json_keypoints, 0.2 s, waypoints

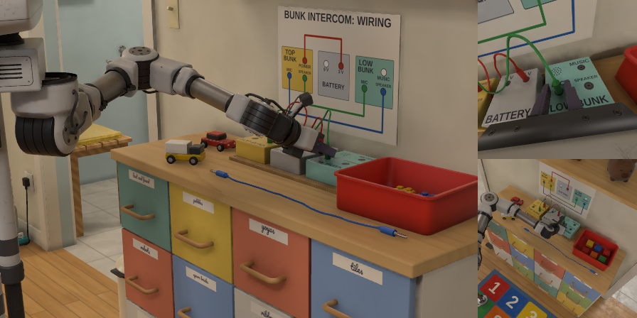R 855 119 76, 78 41 -48, 47 -88 0, 28. Camera 355 -1615 548, 16 95 -26, 98 -17 -2
{"arm": {"points": [761.6, 69.8, 133.6, 843.8, 140.0, 76.3, 866.0, 97.9, 76.3]}}

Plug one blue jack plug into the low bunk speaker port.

{"arm": {"points": [739.0, 53.5, 154.5, 820.6, 123.7, 96.4, 842.8, 81.7, 96.2]}}
